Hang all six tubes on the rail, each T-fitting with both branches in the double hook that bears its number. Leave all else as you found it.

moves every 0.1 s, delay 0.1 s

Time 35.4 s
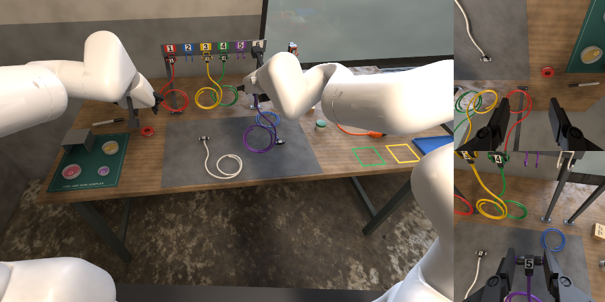C547 R521612427487562577598495520039e568556289 L434620404501591541400504494054e420551276

R488473547519506506500
R487477551517505505500
R487485551512503503500
R491493547507501502500
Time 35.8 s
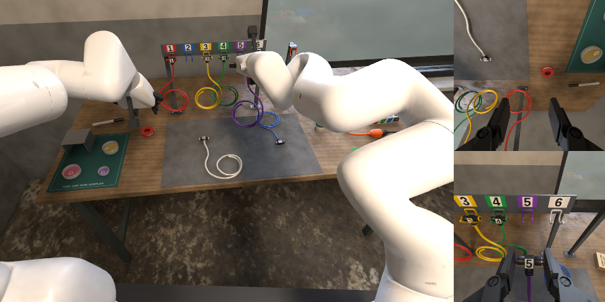C547 R516601447490540591599499511039e554565299 L434620404501591541400504494054e420551276

R497498535
R500500522
R500499511501500500500
L500500500
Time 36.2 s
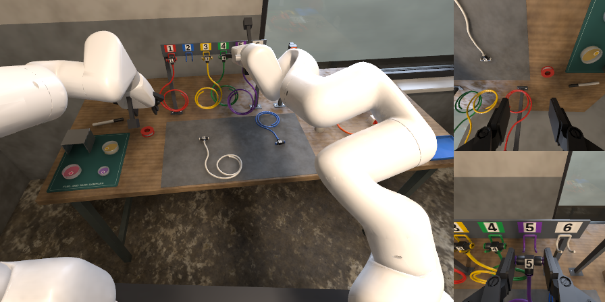C547 R514599460490536593599500511039e552574311 L434620404501591541400504494054e420551276

hold
hold
hold
hold
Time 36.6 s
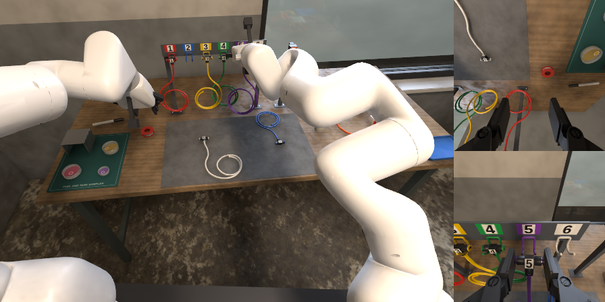C547 R514600460490536593599500511039e552575312 L434620404501591541400504494054e420551276

hold
R499501500
hold
hold
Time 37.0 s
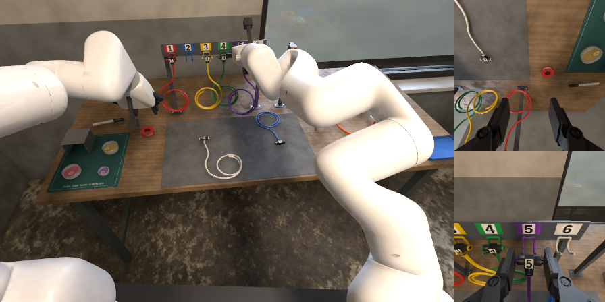C547 R514600460490536593599500511039e552575312 L434620404501591541400504494054e420551276

R500499500
hold
R499499505
R498500514
R498504519
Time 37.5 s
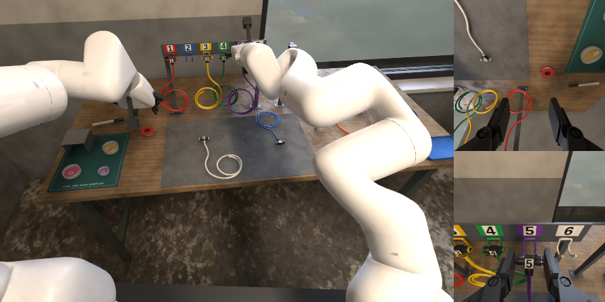C547 R514599462490536593599500511039e552576313 L434620404501591541400504494054e420551276

R499509517
R499511512
R499511506
R500508502501500500515
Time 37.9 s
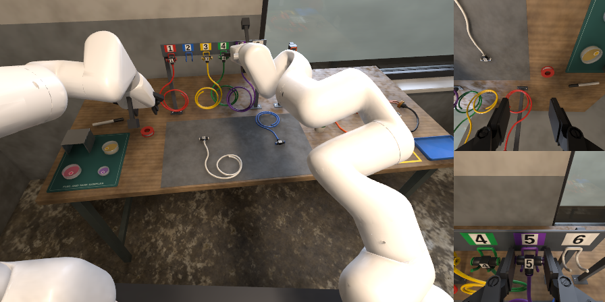C547 R513603468490537592599500511039e553583319 L434620404501591541400504494054e420551276

hold
R500501500
hold
hold
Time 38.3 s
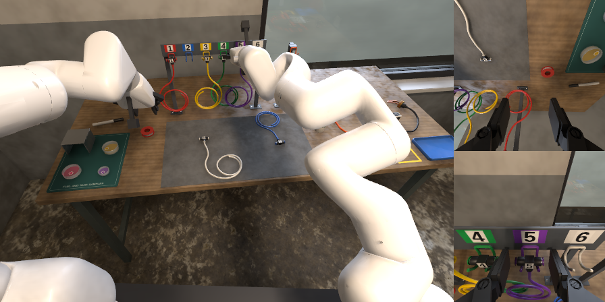C547 R513605469490536593599500511054e552584320 L434620404501591541400504494054e420551276

hold
R501498491
R500498480
R493504467500500500500
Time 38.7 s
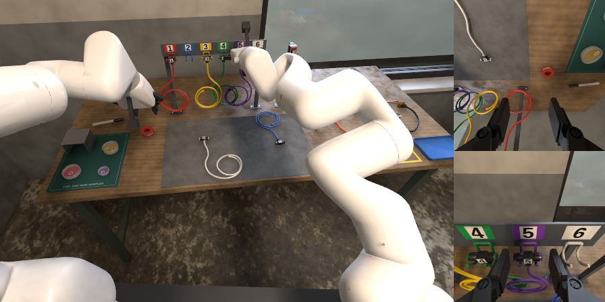C547 R514605466490536593599500511054e552582319 L434620404501591540400504494054e420551276

R485519459498500500500
R478531459493500499500
R474534464488500498500 L500500500
R473538468483500497500
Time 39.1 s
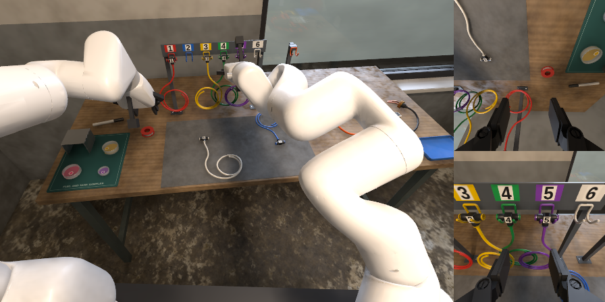C547 R507613450490541590599500511054e545575306 L434620404501591541400504494054e420551276

R471540469479500497500
R473537471477500497500
R474535473477499497500
R473538473477498497500
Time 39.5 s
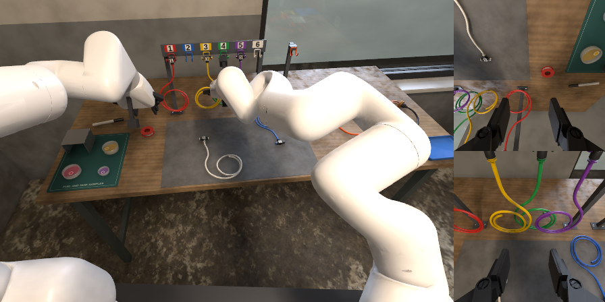C547 R495629438492567574599499512054e547572304 L434620404501591541400504494054e420551276

R473541474477498497500
R475541477478499497500
R475541480480500498500
R477543483485499498500
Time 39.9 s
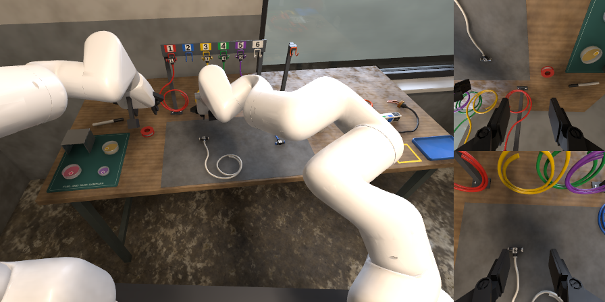C547 R484646427493587549599500514054e546577309 L434620404501591541400504494054e420551276

R481542489491499499500
R489530498496500500500
R494518502
R498508502
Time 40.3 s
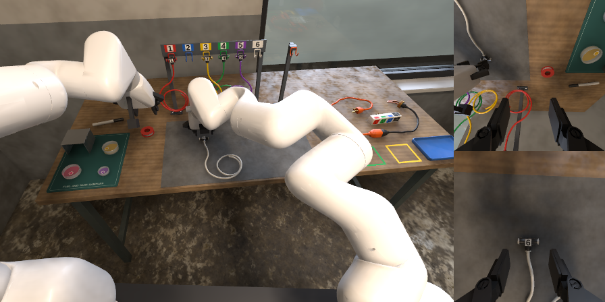C547 R477661424494592538599500515054e541587315 L434620404501591541400504494054e420551276

R499504500
hold
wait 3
R500499501
hold
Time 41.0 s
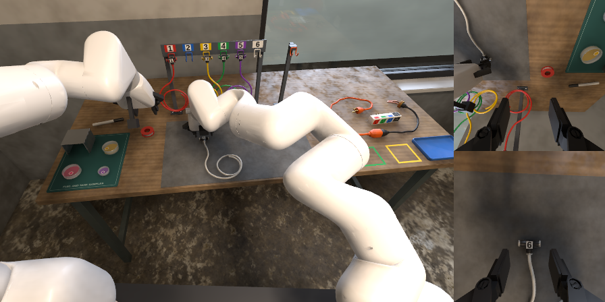C547 R476663424494592538599500515054e541589316 L434620404501591541400504494054e420551276

hold
hold
R499511504
R499521508
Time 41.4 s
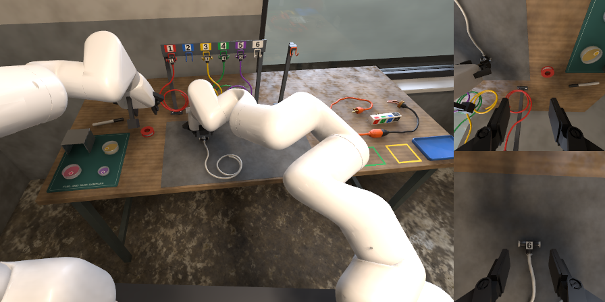C547 R476662424494592538599500515054e541589316 L434620404501591541400504494054e420551276

R500525508
R499516507
R497507505
R500508502500500500475
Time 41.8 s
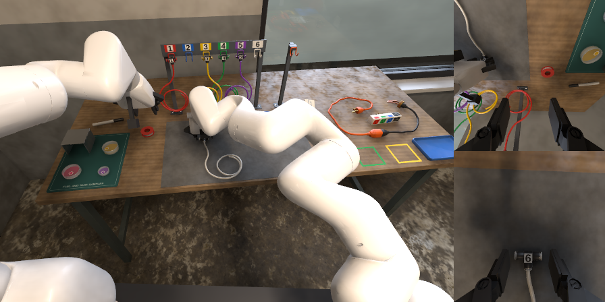C547 R476670428494592538599500515054e540595319 L434620404501591541400504494054e420551276

hold
hold
hold
R500500500
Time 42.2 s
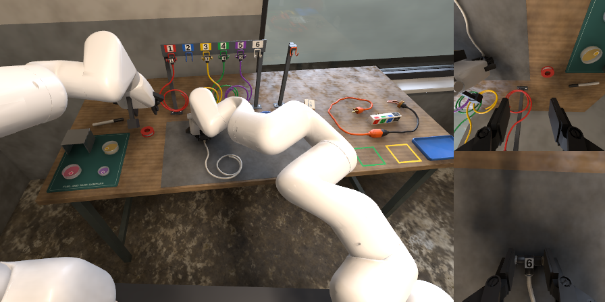C547 R476672428494592538599500515039e539597320 L434620404501591541400504494054e420551276

R500490501
R501478501
R504459502
R508446503501500500500
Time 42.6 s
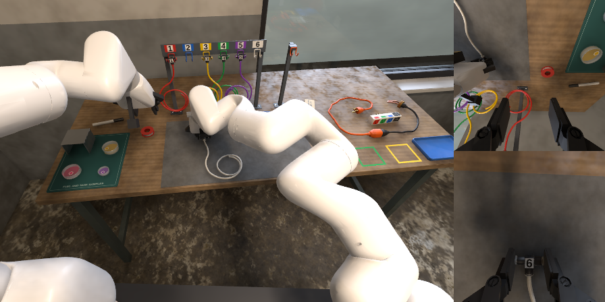C547 R476668428494592538599500515039e540595319 L434620404501591541400504494054e420551276

R513440505506500500500
R518440506510501501500
R523444506515501502500
R528448509519501502500
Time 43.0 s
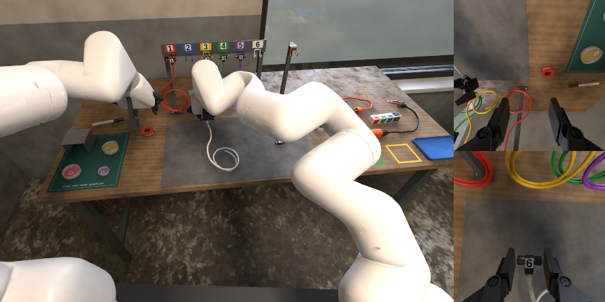C547 R481644430493589546599500514039e544583314 L434620404501591541400504494054e420551276

R531452510521501502500
R534456513521501502500
R538460516521501503500
R540463518521501503500
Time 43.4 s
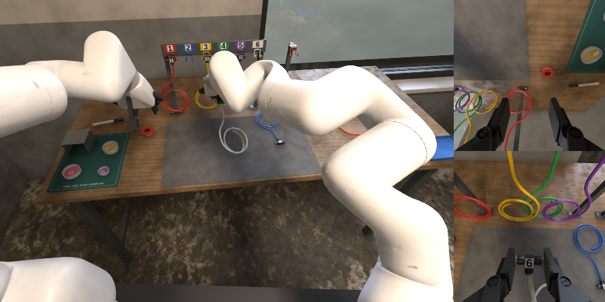C547 R494623434492571570599499513039e551569303 L434620404501591541400504494054e420551276

R542467520521501503500
R543470522521501503500
R545474527519501503500
R545477532516500502500
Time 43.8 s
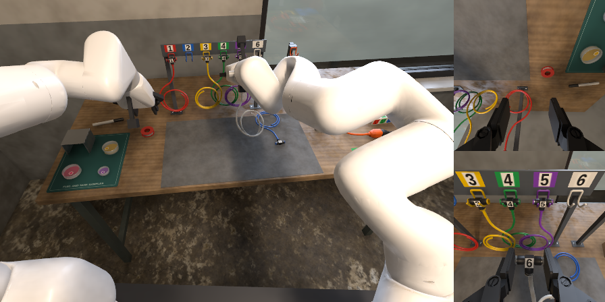C547 R510609441490550586599500511039e552566299 L434620404501591541400504494054e420551276

R539481536511500501500
R531488537506500500500
R516495529503500500500
R508498521
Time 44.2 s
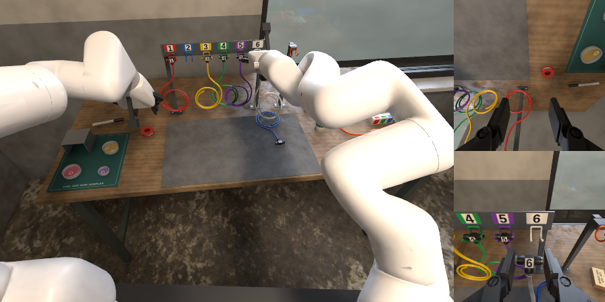C547 R528600456490531594599500511039e554571308 L434620404501591541400504494054e420551276

R501499510
R500500504
hold
hold
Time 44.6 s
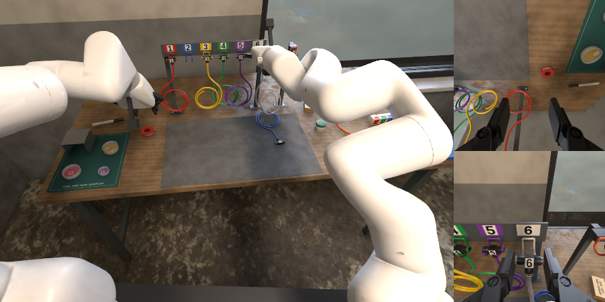C547 R530600462490530595599500511039e556574313 L434620404501591541400504494054e420551276

hold
R500500500
R500500503
R498500512
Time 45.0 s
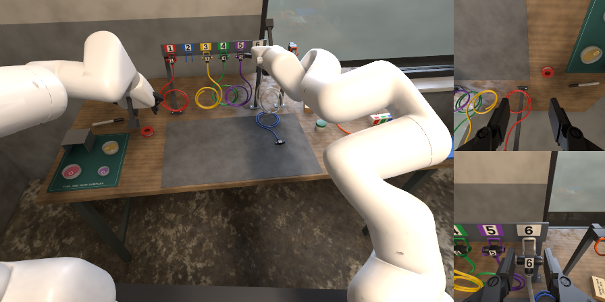C547 R530600462490530595599500510039e556574313 L434620404501591541400504494054e420551276

R498503518
R498508518
R499511514
R499511508
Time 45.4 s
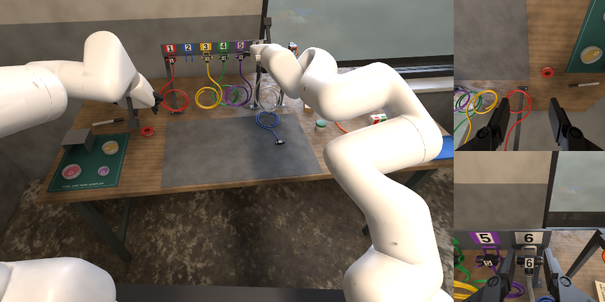C547 R530601467490531595599500510039e559578318 L434620404501591541400504494054e420551276

R500509502500500500515
R500503500
hold
R500502500500500500500
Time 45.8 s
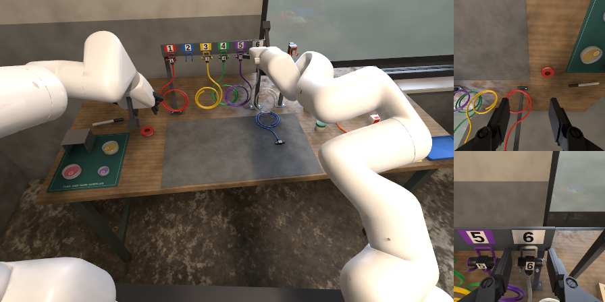C547 R530604470490530595599500510053e558581320 L434620404501591541400504494054e420551276

R500500500
hold
hold
hold
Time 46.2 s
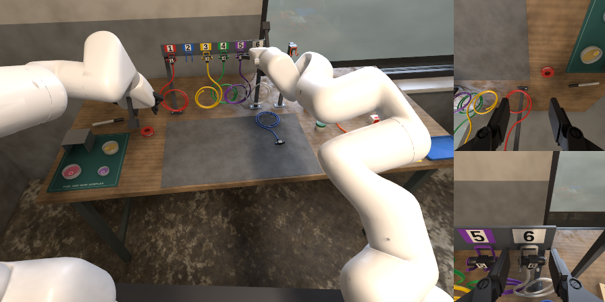C547 R529605470490530595599500510054e558581321 L434620404501591541400504494054e420551276

hold
hold
hold
hold
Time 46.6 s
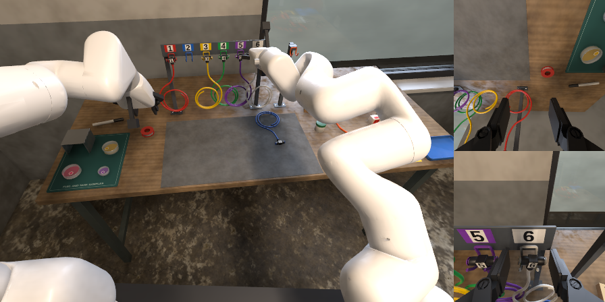C547 R530605470490530595599500510054e558581321 L434620404501591541400504494054e420551276

hold
hold
hold
hold
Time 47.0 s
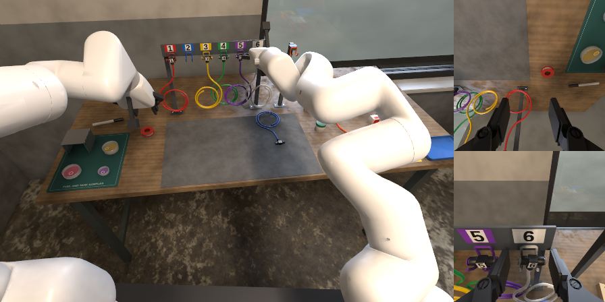C547 R530605470490530595599500510054e558581321 L434620404501591541400504494054e420551276

hold
hold
hold
R501499491
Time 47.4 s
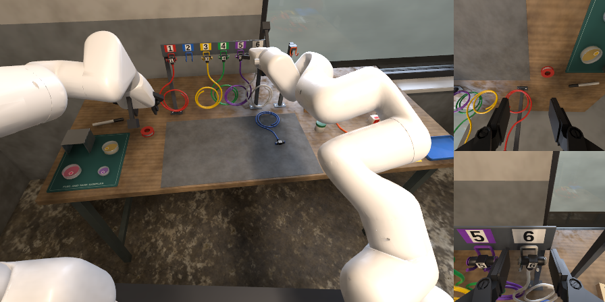C547 R530605470490530595599500510054e558581321 L434620404501591541400504494054e420551276

R503500479
R507507465
R515518457498500499500
R522530456492499497500
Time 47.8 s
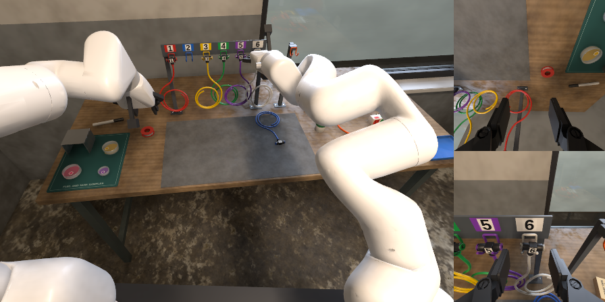C547 R530605462490530595599500511054e553576313 L434620404501591541400504494054e420551276

R524534460486499496500
R520538467481498496500
R512533471480497496500
R513524473480497496500
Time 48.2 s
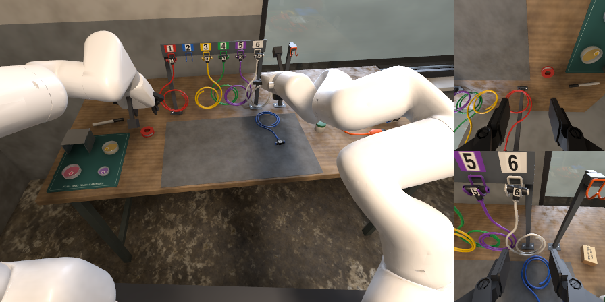C547 R539620445490547588599498513054e560565304 L434620404501591541400504494054e420551276

R513526470478496496500e546486489 L500500500
R514533468475495496500
R513538469475495496500
R513539470475496496500
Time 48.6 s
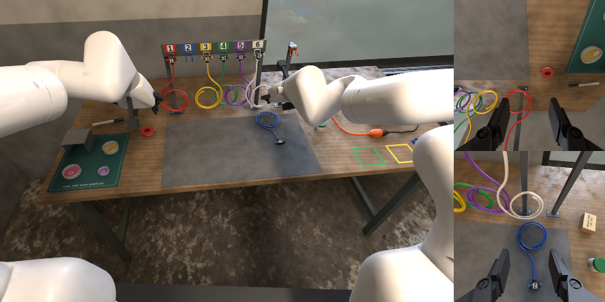C547 R545630435490569572598496517054e579559300 L434620404501591541400504494054e420551276

R514541471475496497500
R514543476479496498500
R514545481485497498500
R508540488490499499500
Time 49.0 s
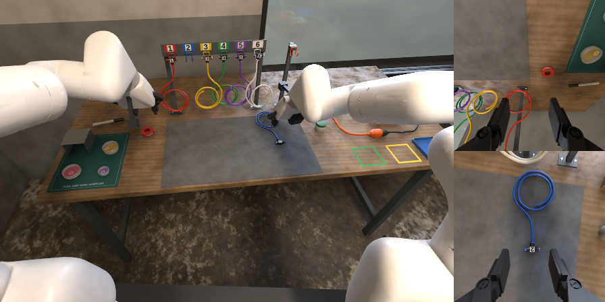C547 R551647422491590543597499524054e583560302 L434620404501591541400504494054e420551276

R504528496
R503515502
R500507501
hold
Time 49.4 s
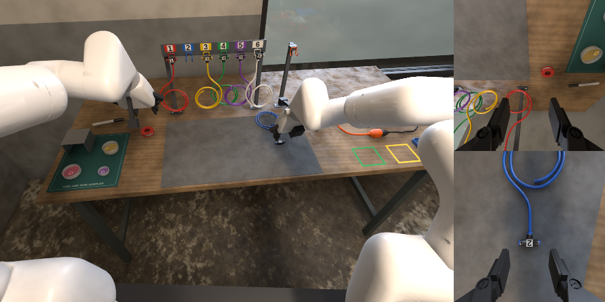C547 R554662418491594532597501526054e584563307 L434620404501591541400504494054e420551276

hold
R501500500
hold
R500501500
R499510504
R498520507500502500500
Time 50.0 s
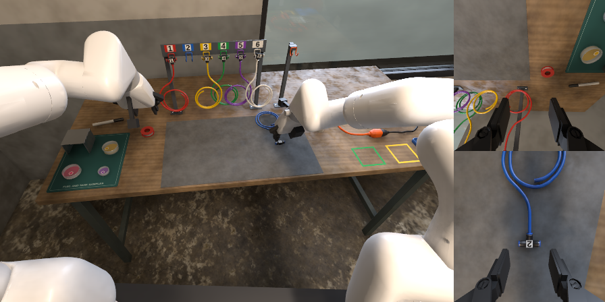C547 R554663418491594532597500526054e584563307 L434620404501591541400504494054e420551276

R498523507
R498517506
R499510505
R500508501
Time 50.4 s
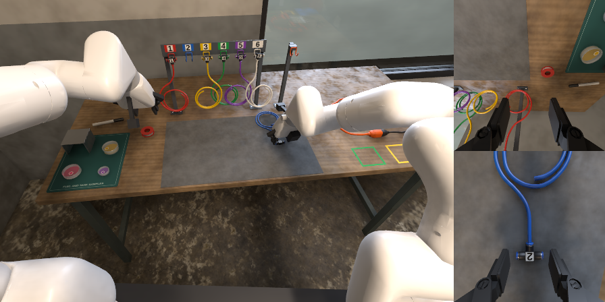C547 R554670421491594532597501524054e583567313 L434620404501591541400504494054e420551276

hold
R500501501500501500500
R500500500500501500475
R500500500
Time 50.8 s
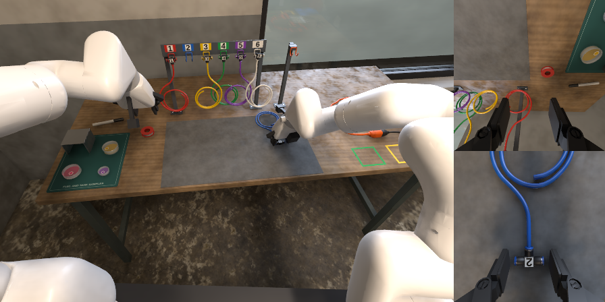C547 R554672422492594532597500524054e583568314 L434620404501591541400504494054e420551276

hold
hold
R500499499
R500493496
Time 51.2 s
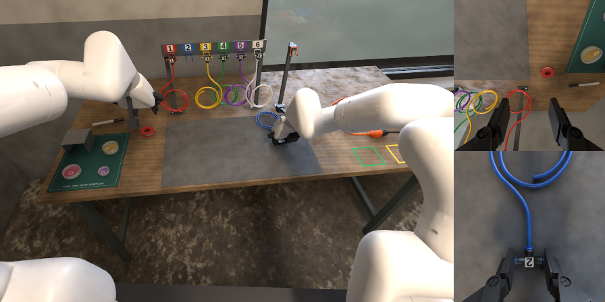C547 R554672422492594532597500523039e583568314 L434620404501591541400504494054e420551276

R499484491
R493469485500504500500
R485461478499509499500
R468465476500514499500
